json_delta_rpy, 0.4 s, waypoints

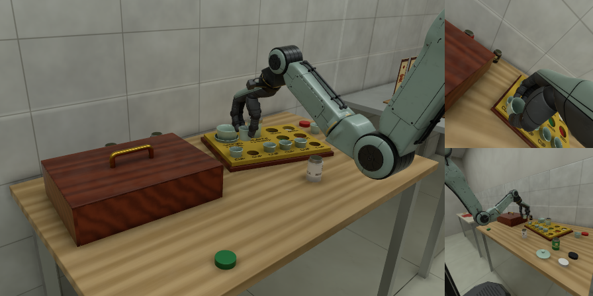R 646 -48 146, 2 0 -100, 98 -20 2, 36, tips 20 27 149, 31 81 150, 8 83 150, -14 51 67. Base. Camera -96 771 555, 66 -64 -40, -69 -72 3

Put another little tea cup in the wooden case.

{"arm": {"position": {"x": 34.0, "y": -70.9, "z": -43.5}, "rotation": {"roll": -0.3, "pitch": -0.3, "yaw": -0.1}, "grip": 0.18, "thumb": {"thumb_x": 0.9, "thumb_y": 12.2, "thumb_z": -2.3}, "index": {"index_x": -0.8, "index_y": -5.8, "index_z": -1.2}, "middle": {"middle_x": -0.5, "middle_y": -6.7, "middle_z": -1.9}, "ring": {"ring_x": 0.0, "ring_y": -0.5, "ring_z": 0.4}}, "base": {"forward": 0.1, "left": 0.0, "turn_left": 0.0}}
